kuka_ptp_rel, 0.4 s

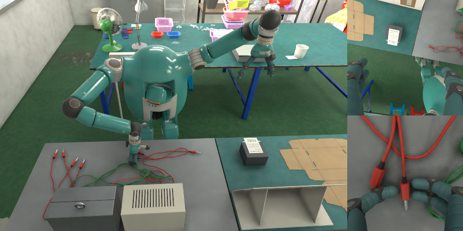R joints 85 57 -100 122 71 -68 104, 336 -182 0, -2 -9 -100, 96 -28 0, 21, tips 0 -20 129, 12 18 130, -12 18 130. L joints 154 84 -112 79 -57 115 -66, 398 382 521, 0 0 -100, 0 -100 0, 126, tips 0 75 145, 12 -74 147, -12 -74 147. Torso joints 471. Base. Camera 1204 -163 1052, -74 17 -65, 21 98 2

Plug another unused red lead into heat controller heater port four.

R: PTP_REL {A1 -0.03, A2 -1.37, A3 0.38, A4 -0.87, A5 0.24, A6 -0.35, A7 0.41}
R: GRIP(21.8)
L: PTP_REL {A1 -0.08, A2 -0.06, A3 -0.02, A4 -0.07, A5 0.00, A6 -0.04, A7 -0.05}
